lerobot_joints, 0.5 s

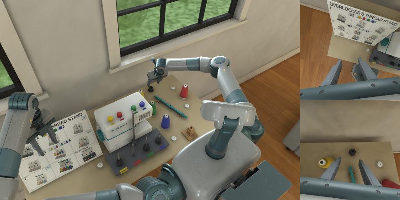R joints 92 35 -106 78 -107 63 -120, 813 -280 135, 40 -8 -91, -17 -99 1, 64. L joints 131 71 -106 106 -72 108 -120, 484 479 403, 0 0 -100, 41 -91 0, 58. Torso joints 671. Base. Camera -146 424 1204, 56 -40 -72, -56 -83 3
{"right_j1.pos": 92.2, "right_j2.pos": 34.7, "right_j3.pos": -105.7, "right_j4.pos": 77.7, "right_j5.pos": -106.8, "right_j6.pos": 62.6, "right_j7.pos": -120.2, "right_grip.pos": 50, "left_j1.pos": 130.7, "left_j2.pos": 71.4, "left_j3.pos": -106.0, "left_j4.pos": 105.5, "left_j5.pos": -71.7, "left_j6.pos": 108.2, "left_j7.pos": -120.3, "left_grip.pos": 45, "t1.pos": 670.7, "forward.pos": 0.0, "left.pos": 0.0, "turn_left.pos": 0.0}

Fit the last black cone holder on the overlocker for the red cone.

{"right_j1.pos": 85.6, "right_j2.pos": 28.6, "right_j3.pos": -104.3, "right_j4.pos": 58.0, "right_j5.pos": -103.5, "right_j6.pos": 55.7, "right_j7.pos": -132.7, "right_grip.pos": 50, "left_j1.pos": 130.8, "left_j2.pos": 71.5, "left_j3.pos": -105.9, "left_j4.pos": 105.6, "left_j5.pos": -71.7, "left_j6.pos": 108.2, "left_j7.pos": -120.3, "left_grip.pos": 45, "t1.pos": 670.8, "forward.pos": 0.0, "left.pos": 0.0, "turn_left.pos": 0.0}
